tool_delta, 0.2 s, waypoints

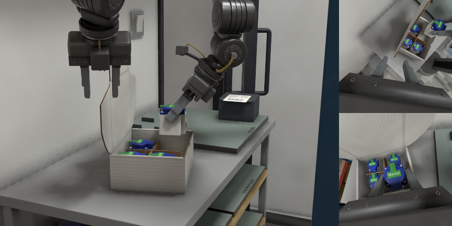R 7 281 1119, -62 78 9, 14 0 99, 53. L -134 178 899, -7 90 43, 99 1 14, 42. Base. Camera 424, 0 24 97, 100 0 0

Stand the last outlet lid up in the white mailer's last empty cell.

R468500539500500500494 L500500500501499501500 B500500499
